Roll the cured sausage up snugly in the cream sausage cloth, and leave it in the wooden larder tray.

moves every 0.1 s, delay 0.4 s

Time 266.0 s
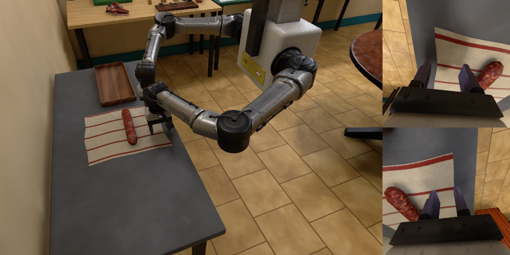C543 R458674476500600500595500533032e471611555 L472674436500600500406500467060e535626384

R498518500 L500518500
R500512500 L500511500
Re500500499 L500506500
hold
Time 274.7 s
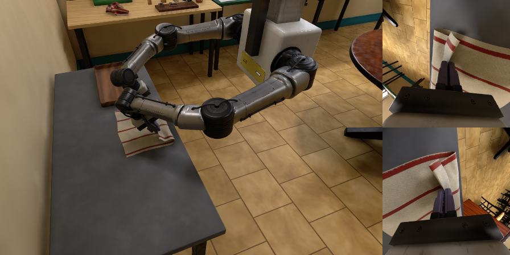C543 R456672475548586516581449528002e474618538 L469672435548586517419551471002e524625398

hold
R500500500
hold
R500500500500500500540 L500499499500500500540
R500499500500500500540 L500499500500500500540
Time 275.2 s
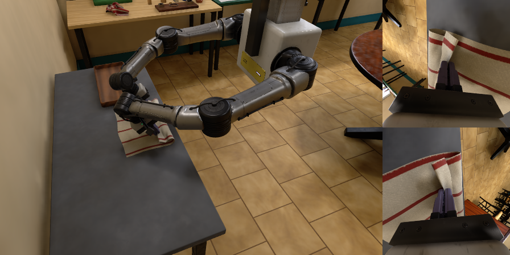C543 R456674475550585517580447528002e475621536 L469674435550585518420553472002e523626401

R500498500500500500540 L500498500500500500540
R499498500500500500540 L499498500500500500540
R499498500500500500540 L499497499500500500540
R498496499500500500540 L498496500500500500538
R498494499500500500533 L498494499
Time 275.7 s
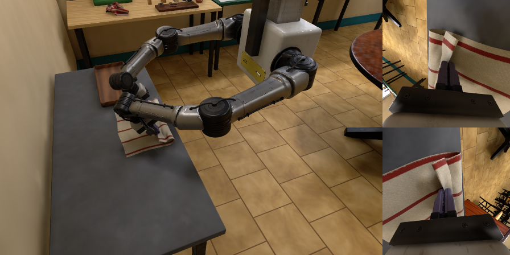C543 R456674475550585517580447528002e475621536 L469674435550585518420553472002e523625400

R501492499498500506500 L500494500499500503500
R507490500495500516500e492478526 L503494502497500507500
R512491501492500524500 L506493505496500511500
R514495501490500528500 L508493506495500514500
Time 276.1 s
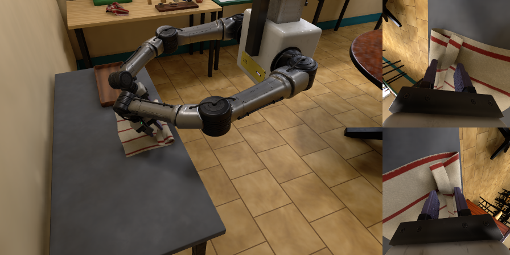C543 R455672475550585517580447528039e475620536 L469673435550585518420553472042e523625401

R513499499489500530500 L509494507494500516500
R512502498489500531500 L509495507494500517500
R512504499489500531500 L508497507494500518500e513488483
R511505500489499530500e500492510 L508499508494500518500e512490485
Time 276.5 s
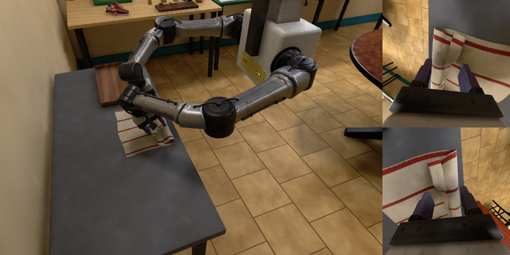C543 R459669475526596510591473531058e473613545 L470670436539591514414541470058e525622396

R508507499490499527500e501491503 L508500508495500516500
R504512497491500523500 L506500507496500514500
R498515496494500515500 L504501505496500511500
R494516496 L503500504497500508500
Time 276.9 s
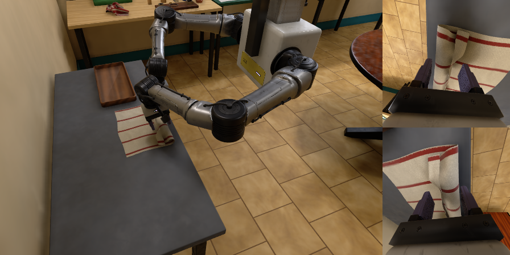C543 R464670474480598493592521532058e472605556 L474668439514599505407515467058e531618388

R493512498500500502500 L502500503499501505500
hold
L500500500500500500500
R500500500
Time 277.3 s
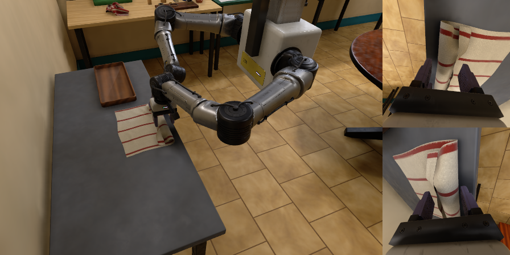C543 R465674473454587483583549529058e472605556 L476668442496600499406496466058e535617384

R500500500500500500460
R500501500500500500460 L500501500499500502500
R500501500500500500460 L500502500498500505500
R500501500 L500503500497500507500
R500501500500500500460 L500503500497500508500
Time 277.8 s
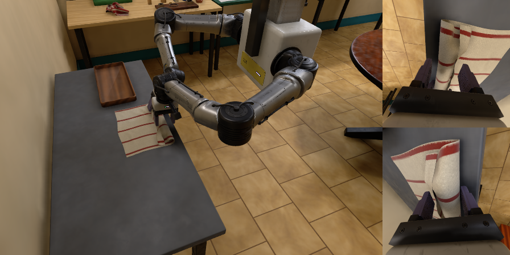C543 R463678473453587483582550529058e472607555 L477668442492600497406491467058e535617383

R500501500500500500490 L499504499497500510500
R500501500500500500490 L499504499496500512500
R500501500501500497490 L499504500496500512500e503498497
R500501500502500492490 L499504500496500512500e503498497
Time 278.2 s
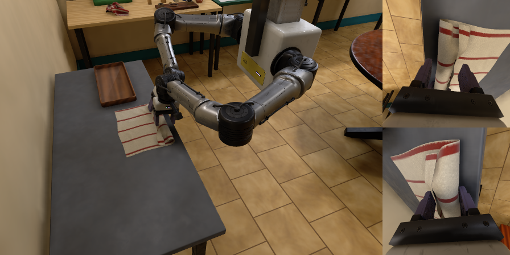C543 R463678473453587483582550529048e472607555 L476669442486599495407485467058e536617383

R500501500505500484500 L499504499496500512500e502503499
R501502500508500476500 L499506499496500511500
R501502501511500470500 L498507499497500508500
R502502501512500466500 L496508499498500506500
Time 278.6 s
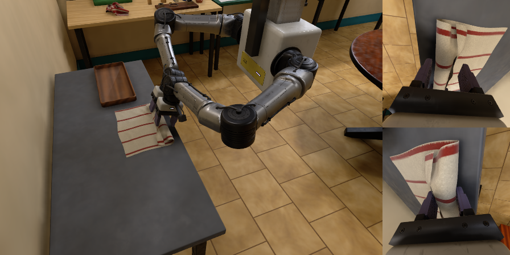C543 R463678473454587484582549529041e472607555 L476671442470595490411468469058e538618381

R503502501512500464500 L496509499
R504502500512500465500 L497510499
R503502500511500468500 L497508498
R502501500509499473500 L497506498
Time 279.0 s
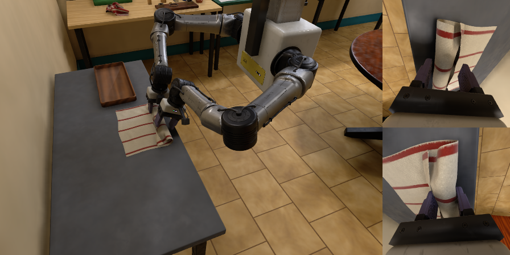C543 R463678473483598494593518532041e472608553 L475673442456588484417453471058e538619381

R502501501506499482500 L498504499
R503502501503500492500
hold
hold
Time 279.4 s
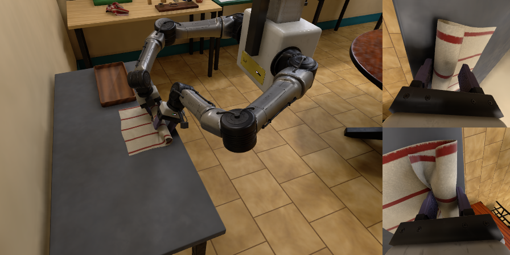C543 R464678473533594511589466530041e473617544 L473677441453587484418451471058e538622381

hold
R501502501500499500516 L501500500500500500460
R501501501 L501501501500500501460
L500501500500500500460
